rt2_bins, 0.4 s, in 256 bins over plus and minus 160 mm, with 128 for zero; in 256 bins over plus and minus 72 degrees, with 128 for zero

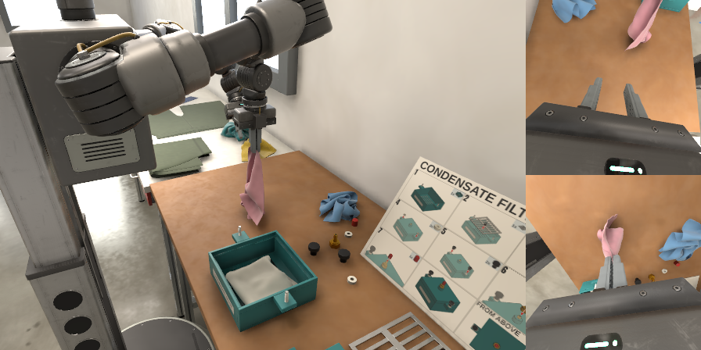R 432 21 1046, 0 0 -100, 100 -1 0, 2. L 501 262 990, -1 -66 -76, -100 5 -3, 40. Base. Camera 81 -813 1454, 36 80 -48, 91 -41 0

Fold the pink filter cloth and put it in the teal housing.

0 137 137 174 128 128 128 255 121 130 137 110 130 129 163 128 128 128
